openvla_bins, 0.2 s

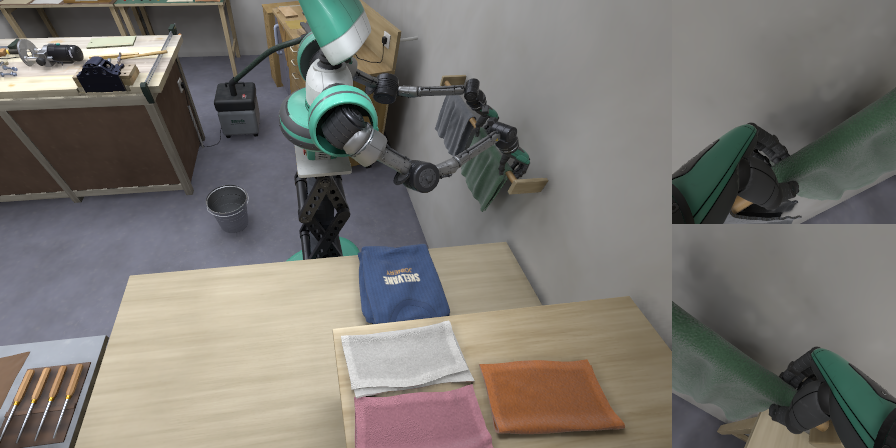R 651 -199 1245, 0 65 76, 99 -10 9, 17, tips 16 26 125, 22 58 126, 4 58 126, -12 58 122, -28 58 110. L 622 -384 1388, 1 64 77, -99 12 -8, 24, tips 15 -25 125, 21 -63 126, 4 -63 127, -13 -61 122, -28 -57 109. Base. Camera 1126, 2 -64 -77

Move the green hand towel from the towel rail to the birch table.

128 127 127 128 128 128 7 128 128 128 128 128 128 128 128 128 128 128 128 128 128 128 128 127 127 128 128 128 22 128 128 128 128 128 128 128 128 128 128 128 128 128 128 128 128 128 128
